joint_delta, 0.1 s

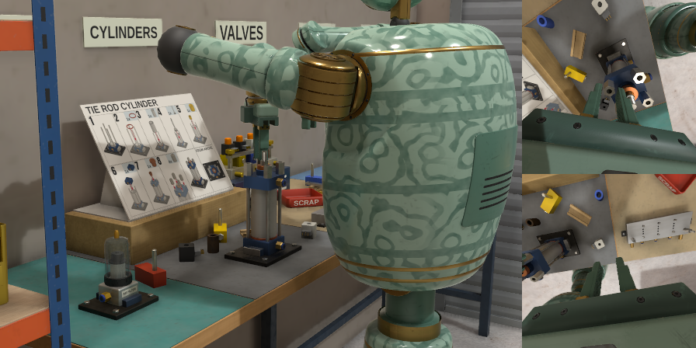R joints 114 47 -99 113 139 -109 88, 420 -201 281, -1 0 -100, 20 -98 0, 25. L joints 106 13 -99 101 130 -98 -3, 404 0 229, 0 0 -100, -87 49 0, 25. Torso joints 386. Base. Camera -669 1210 506, 65 -73 -20, -75 -66 0

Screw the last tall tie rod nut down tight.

L547490449498514562737500 B500500500
